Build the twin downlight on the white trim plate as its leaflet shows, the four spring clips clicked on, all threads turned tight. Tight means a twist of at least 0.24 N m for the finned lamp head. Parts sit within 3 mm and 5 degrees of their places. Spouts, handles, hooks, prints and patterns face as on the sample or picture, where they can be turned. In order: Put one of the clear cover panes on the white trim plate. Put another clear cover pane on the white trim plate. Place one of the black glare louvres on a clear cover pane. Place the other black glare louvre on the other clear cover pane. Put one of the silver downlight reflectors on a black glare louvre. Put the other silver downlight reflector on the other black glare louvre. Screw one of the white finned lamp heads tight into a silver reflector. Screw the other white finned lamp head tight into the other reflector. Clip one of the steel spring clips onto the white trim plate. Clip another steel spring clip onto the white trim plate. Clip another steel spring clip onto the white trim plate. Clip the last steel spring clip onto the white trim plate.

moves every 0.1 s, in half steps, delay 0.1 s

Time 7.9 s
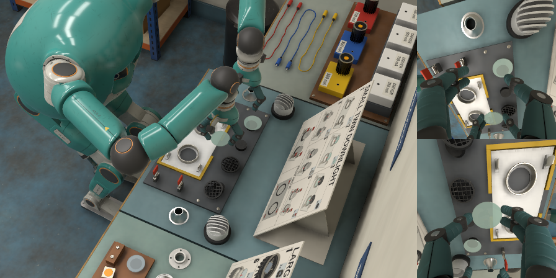C554 R508822485501600499409501542048t500467645i512533647m488532647e451779435 L534820512499600500582501442062t500540646i512461647m488461647e530757585

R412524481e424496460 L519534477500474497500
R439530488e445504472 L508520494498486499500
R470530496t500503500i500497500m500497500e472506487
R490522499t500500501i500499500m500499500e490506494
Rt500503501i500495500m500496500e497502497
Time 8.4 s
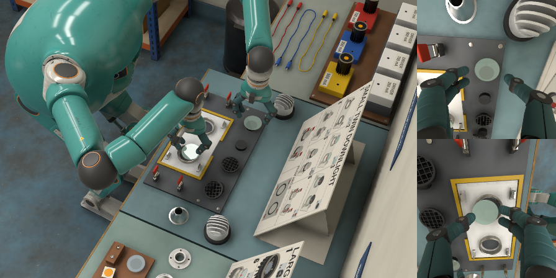C554 R491828481500600500409500542038t500473645i512528647m488528646e439779429 L538826507500600500591500458062t500540646i512461647m488461647e529758581

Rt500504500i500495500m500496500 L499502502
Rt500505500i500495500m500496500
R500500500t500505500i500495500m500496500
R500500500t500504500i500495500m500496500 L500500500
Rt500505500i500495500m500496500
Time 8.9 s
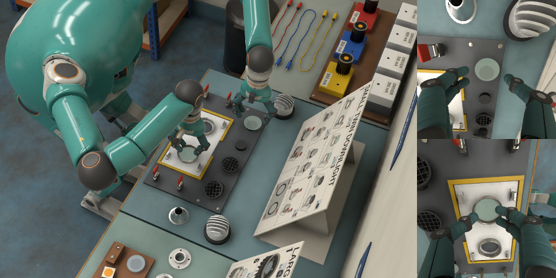C554 R491829481500600500409500542026t500479645i512521646m488522646e439779429 L537826507500600500590500457062t500540646i512461647m488461647e529759582

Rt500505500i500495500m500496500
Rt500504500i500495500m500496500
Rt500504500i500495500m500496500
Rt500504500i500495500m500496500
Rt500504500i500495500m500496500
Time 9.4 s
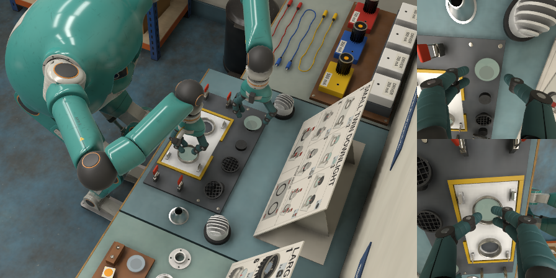C554 R491829481500600500409500542013t500485645i512514647m488516646e439779429 L537826507500600500590500457062t500540646i512461647m488461647e529759582

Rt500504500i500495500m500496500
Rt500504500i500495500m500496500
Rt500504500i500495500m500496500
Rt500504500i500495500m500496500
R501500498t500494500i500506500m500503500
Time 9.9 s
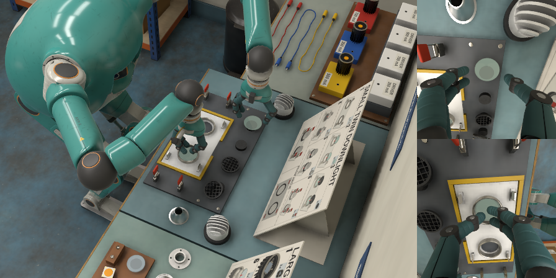C554 R491829481500600500409500542000t500491645i512507647m488511646e439779429 L537826507500600500590500457062t500540646i512461647m488461647e529759582

R503494490503506497500t500485500i500516500m500512500 L500506500
R508488478505512494500t500477500i500523500m500520500 L503514500
R519488453510520488500t500475500i500526500m500525500 L503526500
R528494429515530482500i500519500m500518500 L503532500
R532498415520536480500 L501528498
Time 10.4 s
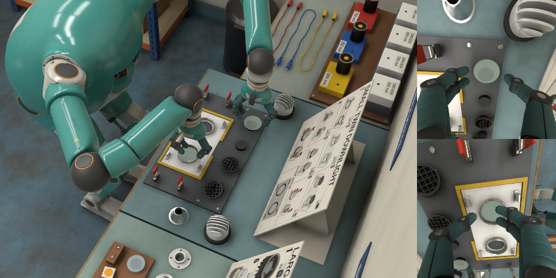C554 R495827474507600505415503553049t500466646i512531647m488532647e430779425 L538830508500600500590500457062t500540646i512461647m488461647e530761581

R535500409522538480500 L500518500
R535500409524538481500 L500510500
R531500419523532482500
R523500441516524487500
R514502465511514493500
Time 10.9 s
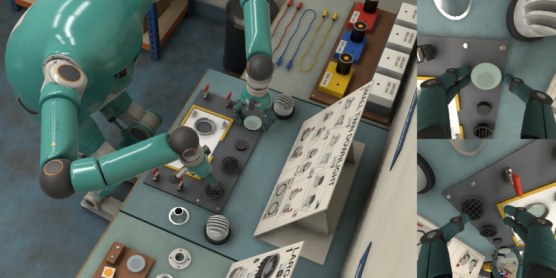C554 R505826451528594521438501579061t500460645i512538647m488538646e416779423 L538833507500600500590500457062t500540646i512461647m488461647e531763581

R509500484505508497500
hold
hold
hold
Lt500495500i500505500m500505500
hold
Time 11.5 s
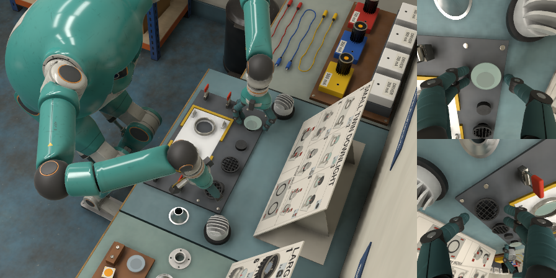C554 R506826449530593522441500581061t500460645i512538647m488538646e415780423 L538833507500600500590500457061t500540646i512462647m488462647e531762581

Lt500495500i500505500m500505500
Lt500495500i500505500m500505500
Lt500495500i500505500m500505500
Lt500498500i500501500m500505500
Li500501500m500501500
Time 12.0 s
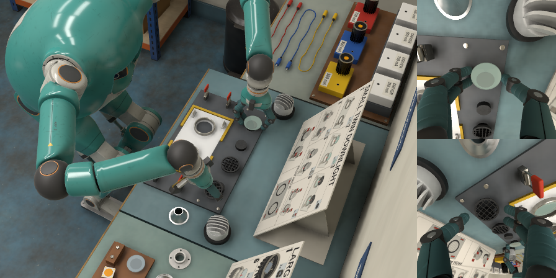C554 R506826449530593522441500581061t500460645i512538647m488538646e415780423 L538833507500600500590500457049t500534646i512467647m488469647e531762581

Lt500494499i500504499m500503499
L500494500
L500484500m500504499
L492470501
L477456499
L451454496
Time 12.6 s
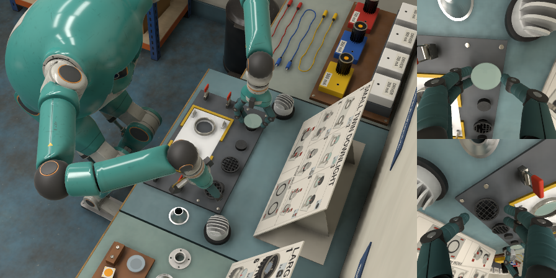C554 R506826449530593522441500581061t500460645i512538647m488538646e415780423 L537829507500600500590500457048t500533646i512468647m488469647e530759582

L423464493
L404480493
L397494492
L401508493e481480479
L410522492e481486473
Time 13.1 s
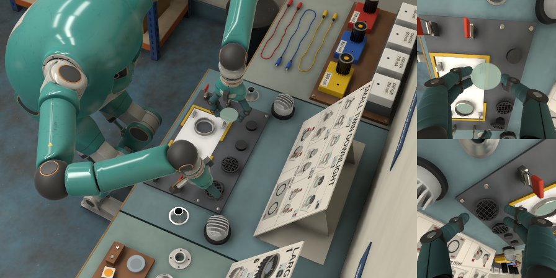C554 R506826449530593522441500581061t500460645i512538647m488538646e415780423 L514822505500600500590500457048t500533646i512468647m488469647e525752578

L434528494
L463530498
R500500500 L486522498
L496512499
hold
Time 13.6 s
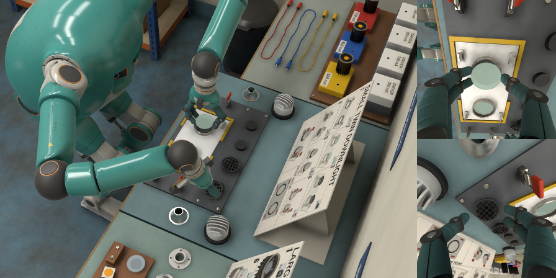C554 R506826449530593522441500581061t500460645i512538647m488538646e415780423 L502829504500600500590500457048t500533646i512468647m488469647e524753574

hold
hold
R502506501 L502502501
R505512504 L503504503
R509522505501498498500 L502506501
R510528506 L500506500
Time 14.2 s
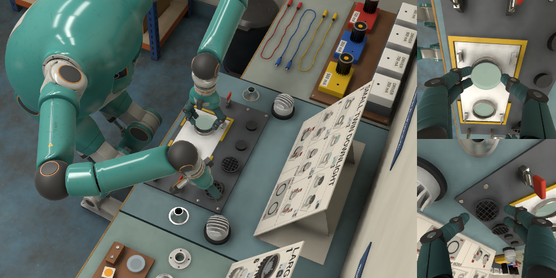C554 R507828449530593523441500581061t500460645i512538647m488538646e416781422 L502830505500600500590500457048t500533646i512468647m488469647e524753574

R509524505
R505516504
R502508501
hold
R500502500
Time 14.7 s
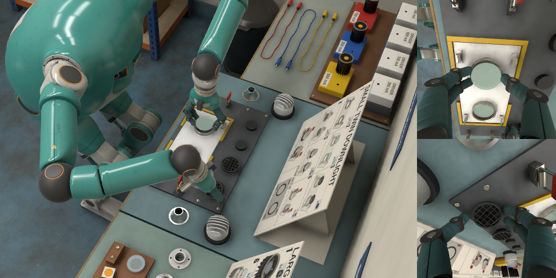C554 R508832450530592523440500580061t500460645i512538647m488538646e417782422 L502830505500600500590500457048t500533646i512468647m488469647e524754574

Ri500501500
Rt500504500i500496500m500496500 Lt500496499i500503500m500503500
Rt500505500i500495500m500495500 L500502500t500499500i500501500m500501500
Rt500505500m500495500 Lt500501500i500499500m500499500
Rt500505500i500495500m500495500 Lt500502500i500498500m500498500
Rt500505500i500495500m500495500 L500502500t500503500i500496500m500496500
Rt500505500i500495500m500495500 Lt500504500i500495500m500495500
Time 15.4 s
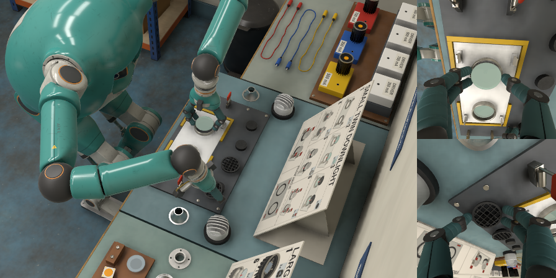C554 R508832450530592523440499580050t500467646i512535647m488533647e417783422 L502831505500600500590500457052t500536646i512466647m488467647e524754574

Rt500499500i500495500m500501500 L500498500t500504500
Ri500495500 L502484501m500497500
R501500498t500504499i500498499m500497499 L503468503
R500494500t500507499i500498500m500495500 L514448512
R500484503499502502500m500496500e500488500 L528434526
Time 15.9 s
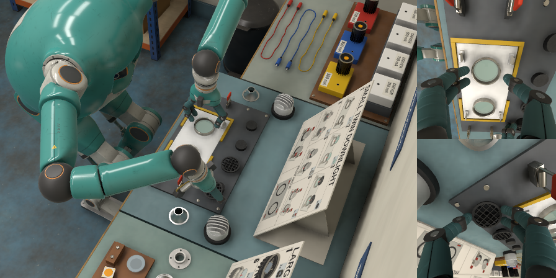C554 R508832450530592523440499580049t500467645i512533647m488533647e417782422 L504822506500600500590500457060t500539646i512462647m488462647e524751576

R494470516498506506500 L551442548
R486462532494510513500i500496499 L570464566
R474470556490514521500m500495499 L580486575
R464480574488518524500 L582496577
R459492583487520525500 L582502577
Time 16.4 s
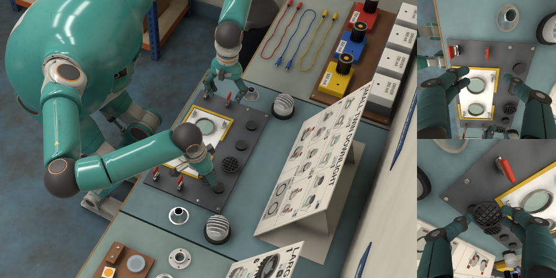C554 R502825461520597514449497586048t500468646i512533646m488533647e423778424 L521815523500600500590500457060t500539646i512462647m488462647e530749597

R458498585487522525500 L579508574e511510577
R459506580486520522500 L571526568
R464512571488518521500e558494518 L560540556
R477518549490514515500 L537544534
R489518525495508509500 L515536513
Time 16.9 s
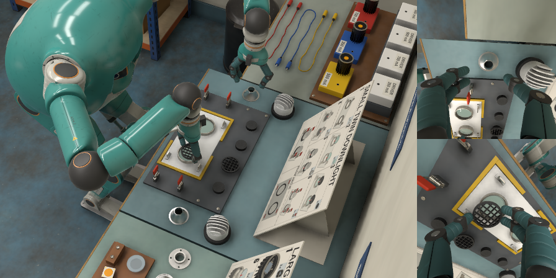C554 R492827480502600500465500594048t500468646i512533646m488533647e437777428 L538823539499600500590500457060t500539646i512462647m488462647e532755613

R494512508499504504500 L503520503
L500508500
hold
R502500501
Lt500495500i500504500m500504500
R503504500500498500500 Lt500488500i500512500m500512500
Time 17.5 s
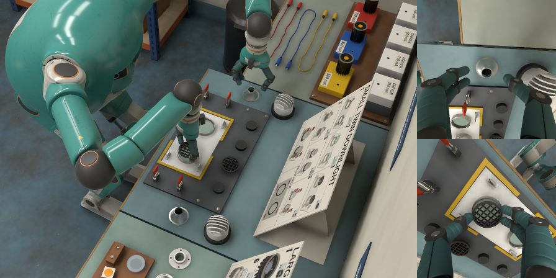C554 R491829481500600500467500594048t500468646i512533646m488533647e438778429 L538826539500600500590500457060t500539646i512462647m488462647e533756613

R501506498 Lt500488500i500512500m500512500
R500508500 Lt500498500i500502500m500502500
R500508500 Lt500494498i500504499m500504499
R500506500 Lt500498499i500502499m500502499
R500502500500498500500 Lt500494499i500505499m500505499
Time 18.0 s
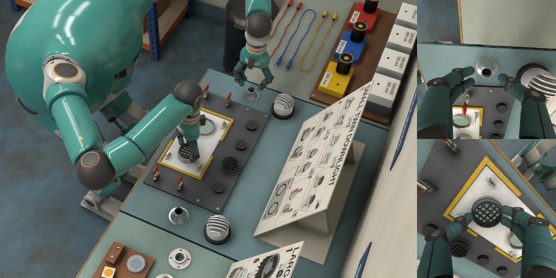C554 R491830481500600500466500594048t500468646i512533646m488533647e438779428 L538825539500600500590500457038t500528645i512472646m488472646e533756613

hold
hold
R500502500t500504500i500498500m500497500 Lt500500501i500500501m500500501
Rt500501500i500499500m500499500 Lt500497500i500502500m500502500
R500502500t500499500i500501500m500501500 Lt500501501i500500501m500500501
